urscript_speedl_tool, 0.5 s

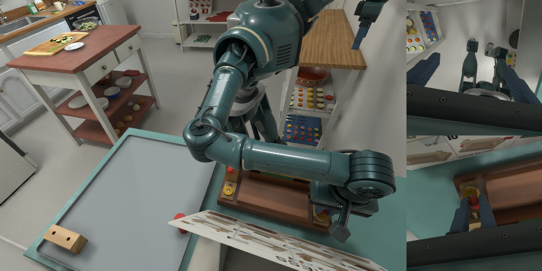R 248 509 225, 4 99 17, -95 -1 31, 17. L 528 327 757, 0 100 0, -62 0 -79, 110. Base. Camera 613, -7 70 71, 100 10 0

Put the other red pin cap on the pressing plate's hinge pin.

speedl(in_tool([-0.006, -0.010, 0.005, 0.02, -0.02, -0.01]), a=5) # right
rq_move(254) # right
speedl(in_tool([0.000, 0.000, 0.000, 0.00, 0.00, 0.00]), a=5) # left
rq_move(0) # left
set_base([0.000, 0.000, 0.000])
